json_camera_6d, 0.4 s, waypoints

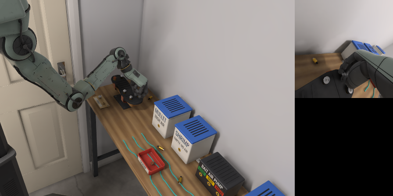R -52 -24 1476, -9 78 61, 94 27 -21, 2, tips 13 46 147, 33 65 149, 8 71 150, -13 52 67. Base. Camera 1014, 9 -78 -62
{"arm": {"position": [-0.052, -0.024, 1.476], "rotation": [0.328, -0.559, 0.761, 0.940, 0.271, -0.207], "gripper": 0.002, "thumb": [0.013, 0.046, 0.147], "index": [0.033, 0.065, 0.149], "middle": [0.008, 0.071, 0.150], "ring": [-0.013, 0.052, 0.067]}, "base": [0.000, 0.000, 0.000]}

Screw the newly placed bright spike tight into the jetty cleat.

{"arm": {"position": [-0.050, -0.024, 1.475], "rotation": [0.329, -0.560, 0.760, 0.940, 0.274, -0.205], "gripper": 0.005, "thumb": [0.011, 0.043, 0.146], "index": [0.031, 0.065, 0.148], "middle": [0.005, 0.072, 0.149], "ring": [-0.013, 0.050, 0.069]}, "base": [0.000, 0.000, 0.000]}
